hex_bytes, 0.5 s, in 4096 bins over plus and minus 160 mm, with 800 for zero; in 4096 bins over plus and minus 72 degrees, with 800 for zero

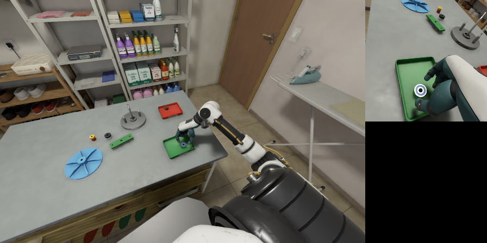R 16 570 397, -6 96 -29, -98 0 21, 25, tips 15 19 124, 15 75 126, 6 43 74, -10 40 66, -21 39 59. Base. Head -33 45. Camera 1460, 1 73 69, 100 -1 0

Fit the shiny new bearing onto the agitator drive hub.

7D981B878800800800CBF80C84C7F98077B67FA8008007F2800800800800800800800800800800800
